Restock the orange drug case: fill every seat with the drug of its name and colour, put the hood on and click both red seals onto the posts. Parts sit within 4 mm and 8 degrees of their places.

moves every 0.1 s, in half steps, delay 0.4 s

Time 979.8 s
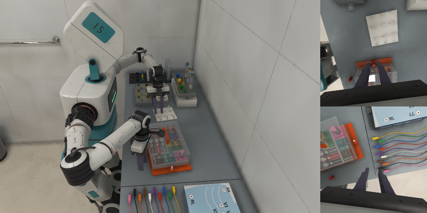C535 R487709437500600499470499405036e448637374 L506715550504599485598499519028e471654628

R479532600502524500500e587466592 L486478605512502503500
R476534601502524499500e585478604 L484478603510502502500
R478534602502524499500e579488611 L487480598510502502500
R479536600504524501500e568498614 L490484578510502502500
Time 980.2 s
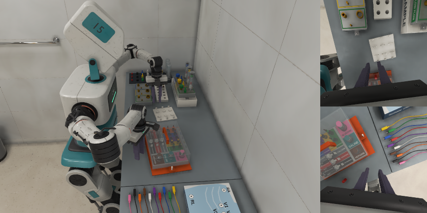C535 R482717462500600499451499413036e469628389 L502710576502600493599500516028e455654637

R479540598504524501500e557506616 L493488556
R480542596502522499500 L496494528504500501500
R481542590502520499500
R485536573502516500500 L500500500
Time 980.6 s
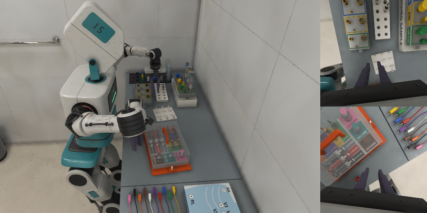C535 R477724481500600499438499422036e486624414 L500706594500600498599500515028e442654641

R490526551502510500500
R496514526
R500504508502502499500
hold
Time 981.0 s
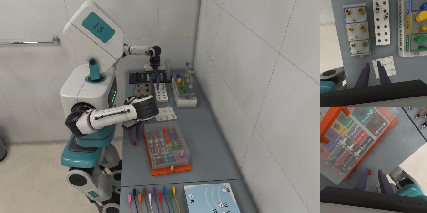C535 R473733499500600499427499432036e495629438 L499705598500600500599500515028e440654641

R500500500
R500504500
R500518498
R500532498
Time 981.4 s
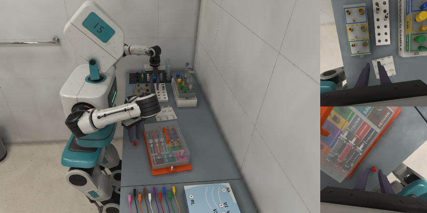C535 R473734503500600500425500434036e495630441 L499705597500600500599500515028e440654641

R502536499
R502532499
R500518500
hold
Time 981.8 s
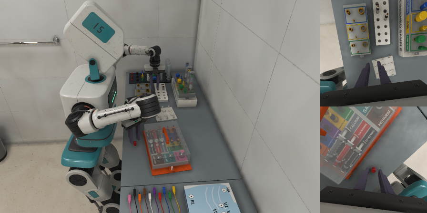C535 R473739502500600500425500434036e496632442 L499705597500600500599500515028e440654641

hold
R500498500500500500464
hold
R500500500
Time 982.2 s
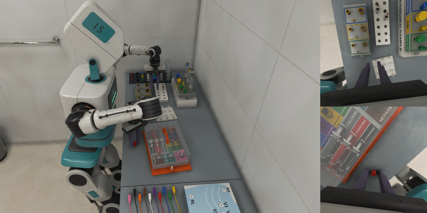C535 R473743502500600500425500434036e497635444 L499705597500600500599500515028e440654641

hold
hold
hold
hold
hold
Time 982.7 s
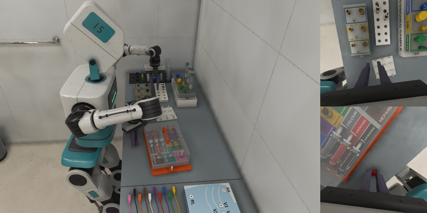C535 R473742502500600500425500434016e497635443 L499705597500600500599500515028e440654641

R500474500e494480492
R500444500e486460482
R502418499e481452469 L500500500
R506406493e477452458
R526418475500506502500e475462439
R549440456500514502500
R567464440500518500500
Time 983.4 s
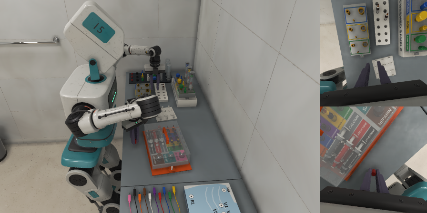C535 R473734502500600500425500434016e494628440 L499705598500600500599500515028e441655641

R578482432500518500500
R578492430498522500500
R578494430498526500500
R578492428498526500500e474508443
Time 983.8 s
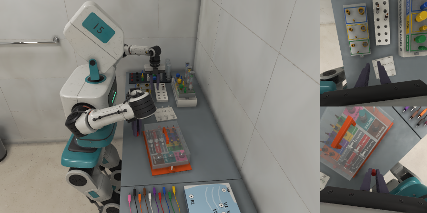C535 R480718495500600501421500439016e489623423 L499705598500600500599500515028e441655641

R578492428499524498500e475506451
R580492430499524498500e479510460
R578494430498522500500e483512467
R575498433498522500500
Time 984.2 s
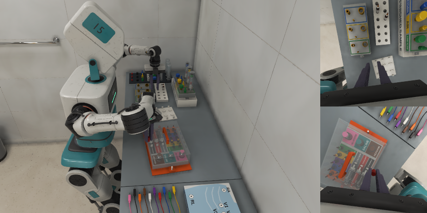C535 R497716480499600501411500454016e483626407 L499705598500600500599500515028e440655641

R570506438499522498500
R552524455499516498500
R529544474
R512556491500502498500
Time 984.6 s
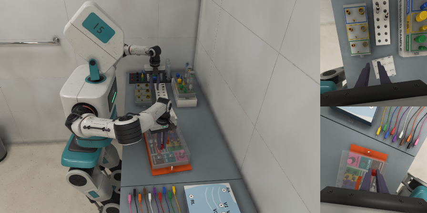C535 R517714462499600500404499472016e479629399 L499705597500600500599500515028e440655641

R505558497
R500554500
R500546502e510512509
R500526502e506504508
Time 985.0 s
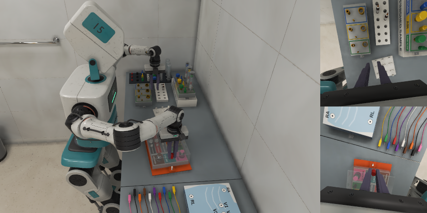C535 R524721455500600500402500479016e480634398 L499705597500600500599500515028e440655641

R500508500
hold
hold
R500506500
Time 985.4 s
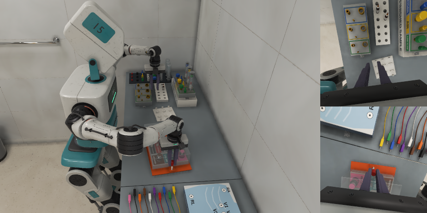C535 R524732455500600500402500480016e482637399 L499705598500600500599500515028e441655641

R502512500
R502514500498500500500
R500514500
hold
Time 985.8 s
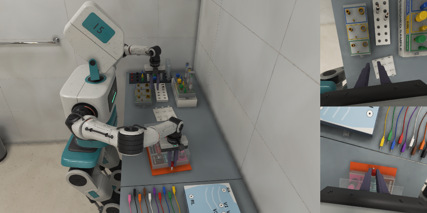C535 R524733455500600500402500480016e482638399 L499705598500600500599500515028e441655641

R500510500
hold
hold
R500506502
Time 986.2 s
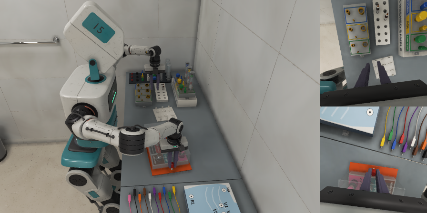C535 R525735455501600499402501480016e483638399 L499705597500600500599500515028e441655641

R499502504
R501502504
R503502503
R504502501502500500500
R504502499
R503502497
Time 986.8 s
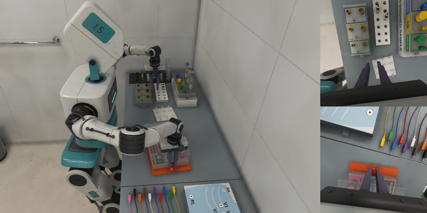C535 R525735455500600499402500480016e483638400 L499705597500600500599500515028e441655641

R501502496
R499504498
R496504499
R496504501
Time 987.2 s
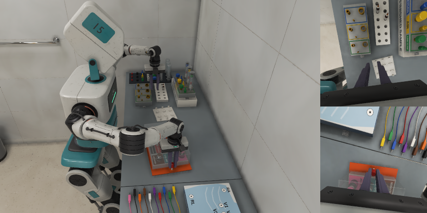C535 R525735455500600500402500480016e483639399 L499705598500600500599500515028e441655641

R497500503
R499500504
R501500506
R500500502
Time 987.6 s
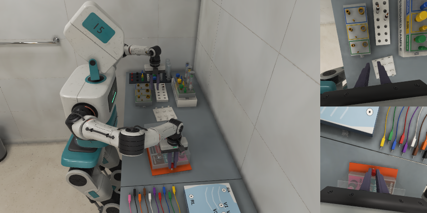C535 R524735455501600500402501480016e483639399 L499705597500600500599500515028e441655641

R500502502
R500502500
R500502500
R500502500
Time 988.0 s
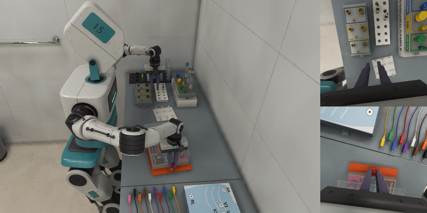C535 R525735455500600499402500480016e483639400 L499705597500600500599500515028e441655641

hold
hold
R500512500
R500524500
R500524500
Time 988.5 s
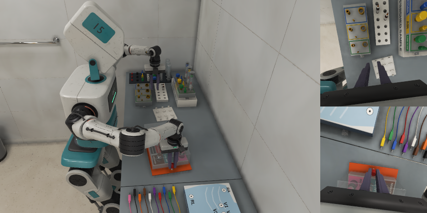C535 R525736455500600500402500480016e483639399 L499705597500600500599500515028e441655641

R500518502
R500522500
R500528500
R500528500
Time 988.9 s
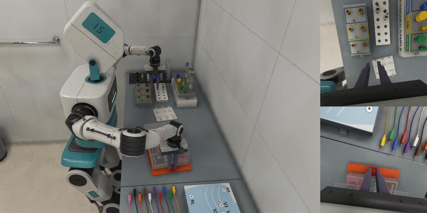C535 R525739455500600500402500480016e484641400 L499705597500600500599500515028e441655641

hold
hold
R500510502
R500498502
